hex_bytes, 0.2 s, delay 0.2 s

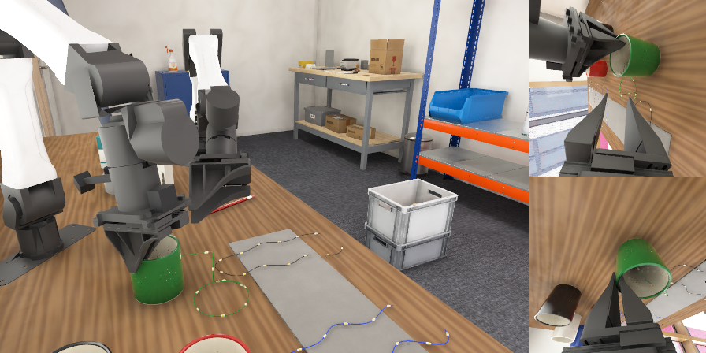R -186 290 438, 13 99 -11, 46 3 89, 7. L -116 255 534, 7 50 -87, -5 87 49, 33. Camera 354, 0 35 94, 100 1 0

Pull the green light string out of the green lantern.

800800800800800800F447CB81A8D08008008008F3
